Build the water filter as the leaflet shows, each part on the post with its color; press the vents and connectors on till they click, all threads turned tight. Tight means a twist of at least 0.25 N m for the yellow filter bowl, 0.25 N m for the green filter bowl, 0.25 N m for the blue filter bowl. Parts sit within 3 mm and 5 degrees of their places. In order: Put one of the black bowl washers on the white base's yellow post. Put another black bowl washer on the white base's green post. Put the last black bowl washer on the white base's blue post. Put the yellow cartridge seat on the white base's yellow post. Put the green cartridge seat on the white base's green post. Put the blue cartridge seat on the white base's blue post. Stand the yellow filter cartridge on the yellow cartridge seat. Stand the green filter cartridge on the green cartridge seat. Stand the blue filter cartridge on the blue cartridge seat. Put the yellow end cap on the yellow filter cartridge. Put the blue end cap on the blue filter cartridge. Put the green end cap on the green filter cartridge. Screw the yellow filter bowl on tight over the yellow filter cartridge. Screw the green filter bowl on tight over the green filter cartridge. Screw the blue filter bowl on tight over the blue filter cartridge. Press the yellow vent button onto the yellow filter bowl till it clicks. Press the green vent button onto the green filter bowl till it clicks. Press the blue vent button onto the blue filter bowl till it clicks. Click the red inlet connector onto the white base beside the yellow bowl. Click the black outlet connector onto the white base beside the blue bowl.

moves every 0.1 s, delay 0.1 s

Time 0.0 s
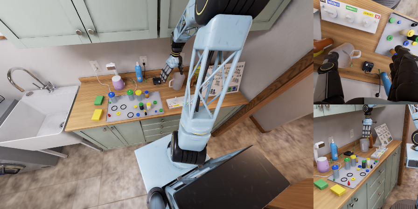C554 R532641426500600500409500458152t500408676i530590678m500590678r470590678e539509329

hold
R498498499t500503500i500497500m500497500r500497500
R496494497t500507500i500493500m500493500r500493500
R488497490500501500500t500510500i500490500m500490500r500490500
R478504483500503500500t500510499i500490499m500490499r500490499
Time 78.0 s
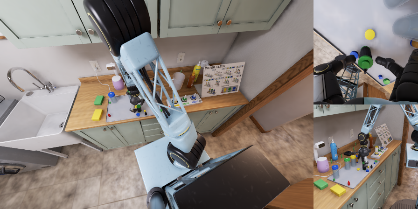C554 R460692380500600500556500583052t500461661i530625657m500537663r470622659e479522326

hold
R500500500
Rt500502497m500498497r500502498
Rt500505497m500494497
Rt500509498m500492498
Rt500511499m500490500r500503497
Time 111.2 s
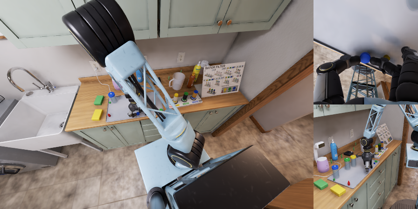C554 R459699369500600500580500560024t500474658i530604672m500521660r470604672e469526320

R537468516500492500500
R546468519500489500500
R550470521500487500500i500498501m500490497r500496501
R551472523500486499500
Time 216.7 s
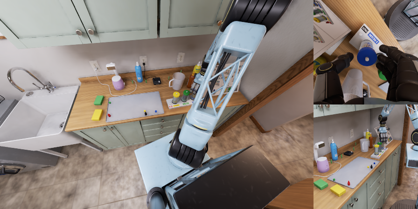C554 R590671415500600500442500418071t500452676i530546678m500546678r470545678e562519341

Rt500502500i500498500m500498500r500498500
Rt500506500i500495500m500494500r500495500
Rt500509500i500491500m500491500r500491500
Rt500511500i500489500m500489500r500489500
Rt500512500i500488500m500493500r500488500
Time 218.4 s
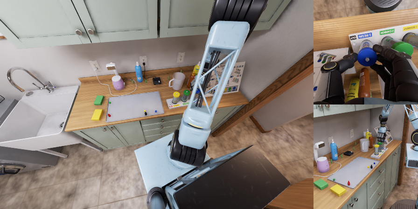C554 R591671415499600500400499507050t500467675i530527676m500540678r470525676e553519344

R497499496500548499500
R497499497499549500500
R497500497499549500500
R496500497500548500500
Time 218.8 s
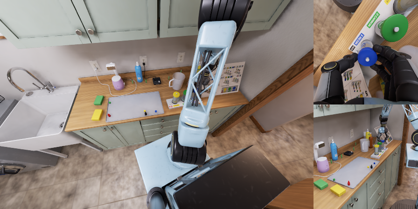C554 R591672414500600500431500572050t500467675i530527676m500540678r470525676e546519347

R496499498500548500500e477503508
R496499498500548500500
R495499499499548499500
R495499500499548500500
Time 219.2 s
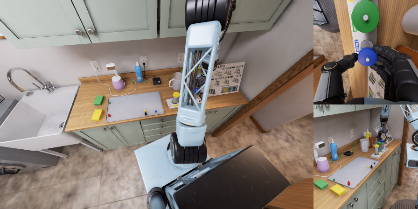C554 R590672413500600501496499600050t500468675i530527677m500541679r470525676e538521350

R496499501500548500500
R496499501500548500500
R496499502500548500500e474510512
R497499502500548500500
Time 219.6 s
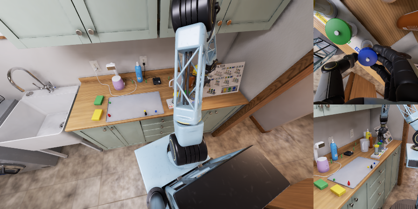C554 R589672414500600500563500577050t500468675i530528677m500541679r470525676e529524354

R497499503500548500500
R498499503500548500500
R498499503500548500500
R499499503500548500500
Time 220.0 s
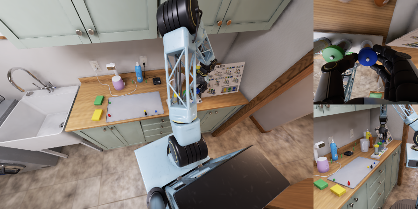C554 R588672414500600500599500516050t500468675i530528677m500541679r470525676e518529359

R500499503500548500500e475519514
R501499503500547500500
R501499503500546500500
R501499502500542500500t500518494i500494498m500477495
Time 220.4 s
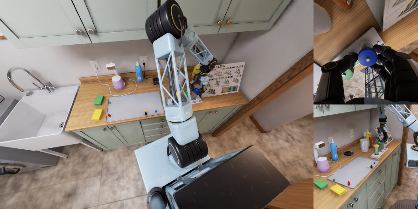C554 R589672415500600500585500447050t500468675i530528677m500541679r470525676e508536365

R501499502500536500500e483517510
R501499501501524500500
hold
R500499500500503500500t500518495i500497499r500494499
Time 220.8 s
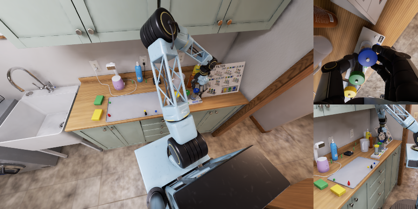C554 R589672416500600500555500416050t500468675i530526676m500541679r470527676e502543369

hold
Rt500515495m500478495r500495499
Rt500512498i500504501m500483498r500501501
Rt500491506i500532507m500501503r500524506
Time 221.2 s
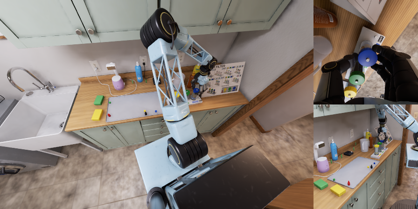C554 R589672416500600500555500417050t500468675i530526676m500541679r470527676e502543369

Rt500463507i500571498m500525504r500560502
Rt500445502i500583484m500546500r500589482
Rt500449496i500559481m500540497r500572475
Ri500529485m500524495
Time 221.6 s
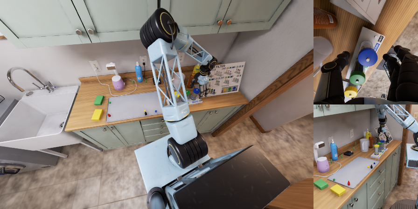C554 R589672416500600500554500416120t500430682i530600673m500573683r470600675e502543369

Ri500514490m500511497r500513489
Ri500511492m500506498r500507494
Rm500501499
R497494498t500502499m500495500
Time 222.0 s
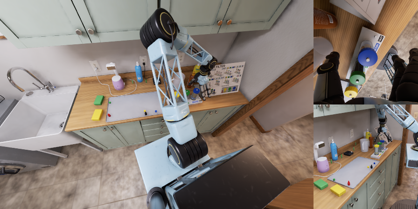C554 R589672416500600500553500415152t500409677i530622659m500590678r470621661e502543369

R492487496500499500500t500506499m500492500
R482484492500495500500t500509500m500491500
R472486487500492500500t500510499m500490499
R467489485500490500500t500510500m500490500
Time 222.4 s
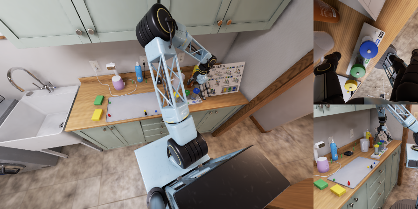C554 R583667413500600500557500418140t500416676i530624657m500580679r470624657e499539364

R465491484500489500500t500508500m500489500e481482471
R465492484499488500500t500507500m500489500e481483470
R465492484499487500500t500506500m500489500e485483468
R465493484500486500500t500507500m500489500e488483467
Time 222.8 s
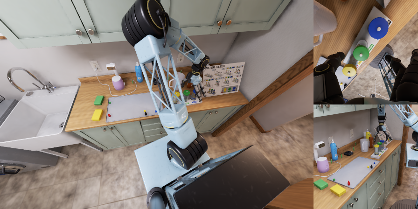C554 R568663406500600500571500429117t500426677i530624657m500566678r470624657e491531350

R465493484500486500500t500507499m500489500e490483466
R465494485499486500500t500508499m500489500e492484466
R464495485499485501500t500508500m500488500e493486467
R464495485499484501500t500509500m500488495
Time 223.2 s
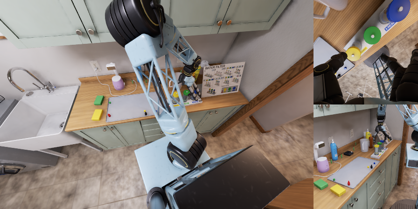C554 R553660399500600500584500447096t500434676i530624657m500553678r470624657e487523335

R464496485500484500500t500509500m500488490
R464499485500484500500t500510500m500489486
R464500486499484500500t500510500m500490487
R464502487499484501500t500509499m500491491
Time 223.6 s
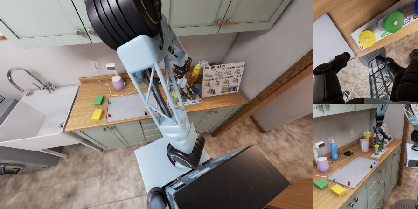C554 R537659392500600500595500469070t500444676i530624657m500537666r470624657e485517320

R463503487500483501500t500510494m500490496
R463505487500483501500t500511489m500491499
R463507489500483500500t500511485m500495500
R463510491500484500500t500510487m500495500
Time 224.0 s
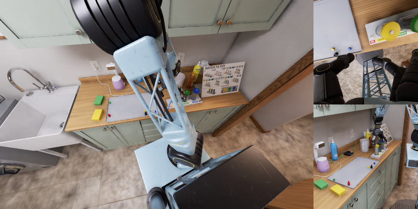C554 R521661386500600500600500494045t500457669i530624657m500526660r470624657e486513310

R464512491500484501500t500510492m500495500
R466515492499484501500t500508496e492503497
R466517493499485500500t500506499e488505500
R465519495500486500500t500505500e489506503
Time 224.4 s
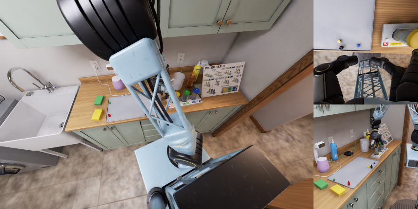C554 R505667382500600500598500519029t500469657i530624657m500521660r470624657e484513306

R468520496500486501500t500506501e489506506
R469522496500486501500e488508509
R469523497500486501500t500505500e487509509
R469523496500487501500t500501499i500499501m500497499
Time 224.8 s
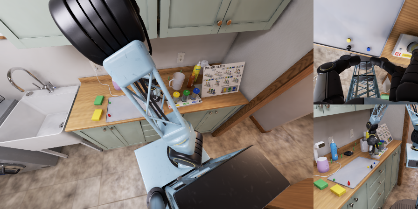C554 R490676380501600500592499540023t500475658i530624657m500520660r470624657e478517308

R470524497500488501500t500499500i500501500m500500499
R471526497500489501500t500501500m500501500
R473527497500491501500t500502500
R480525498500493501500
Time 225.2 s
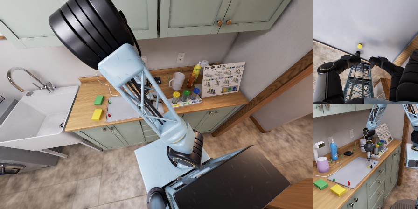C554 R477687379501600500583500556021t500475658i530625657m500520660r470624657e470522312

R489522499
R496514500501499501500
R499505499
R501500499
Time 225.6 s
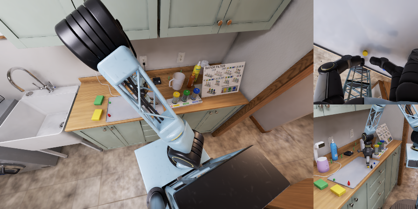C554 R473695378500600500580500560020t500477658i530624658m500521660r470624657e466528318

hold
hold
R500507500
R499517500
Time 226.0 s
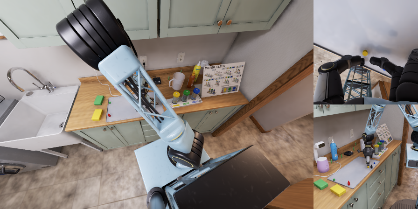C554 R473695378500600500580500560020t500477658i530624658m500521660r470624657e466527318

R499519500
R500514500e493509510
R501508499e495506506
R500503500500500500500e499502503
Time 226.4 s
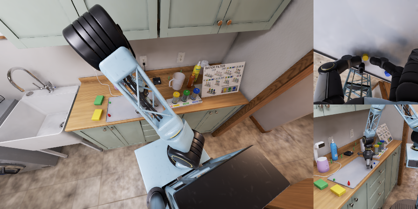C554 R473703378500600500580500560020t500477658i530624658m500521660r470624657e463532323

hold
hold
Ri500501499m500499500
Rt500504500m500496500
Rt500505500m500495500
